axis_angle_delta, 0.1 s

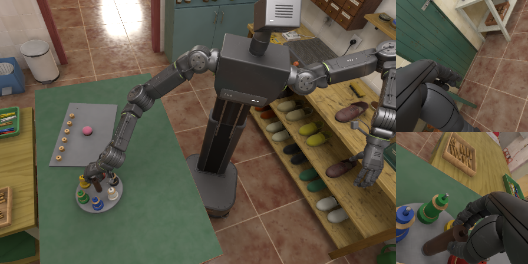R 499 -539 119, 0 0 -100, 21 -98 0, 19, tips 13 24 104, 21 55 105, 6 56 105, -8 36 47, -18 35 43. L 394 410 443, 0 0 -100, -100 0 0, 81, tips 13 10 103, 18 -89 104, 3 -90 105, -11 -90 102, -24 -88 86. Base. Camera 920 -145 1156, -61 -1 -79, -18 98 12

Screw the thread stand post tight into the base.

right position: -0.1 0.0 0.0; rotation: -0.01 0.07 1.00 1.0; gripper: 0.4; thumb: 0.1 1.5 -0.5; index: -0.2 -0.9 -0.3; middle: -0.1 -0.8 -0.3; ring: 0.0 0.0 0.0; little: 0.1 -0.1 0.1
left position: 0.0 0.1 0.0; rotation: -0.81 -0.58 -0.01 0.1
base: 0.0 0.0 0.0
